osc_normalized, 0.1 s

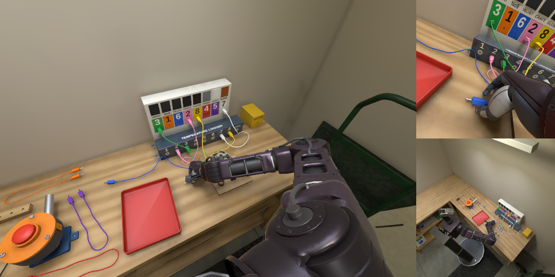R 457 -204 18, 11 29 -95, 94 -35 0, 13, tips 12 21 104, 12 58 106, 5 36 61, -8 35 54, -18 34 48. Base. Head -37 46. Camera 115 -23 637, 56 -43 -71, -60 -80 1

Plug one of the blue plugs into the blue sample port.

[-0.007, -0.028, 0.054, 0.029, -0.005, 0.028, 0.68, 0.000, 0.000, 0.000, 0.000, 0.000, 0.000, 0.000, 0.000, 0.000, 0.000, 0.000, 0.000, 0.000, 0.000, 0.000, 0.000, 0.000, 0.000, 0.000, 0.000]
